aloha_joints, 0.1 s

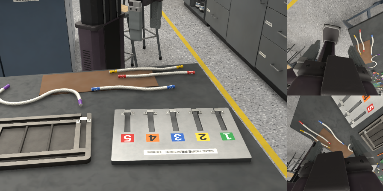R joints 47 16 34 101 0 30 -46, 302 -444 202, 0 0 -100, 0 -100 0, 94. L joints -39 21 7 110 0 41 39, 348 -44 281, 0 0 -100, 0 -100 0, 94. Torso joints 853. Camera 674 -1162 482, -40 76 -51, 88 47 1
[-0.679, 0.372, 0.131, 1.923, 0.002, 0.715, 0.677, 1.00, 0.812, 0.271, 0.599, 1.755, -0.001, 0.517, -0.811, 1.00, 0.853]

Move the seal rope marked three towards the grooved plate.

[-0.678, 0.374, 0.130, 1.920, 0.001, 0.718, 0.676, 1.00, 0.811, 0.273, 0.599, 1.753, -0.001, 0.519, -0.810, 0.57, 0.853]
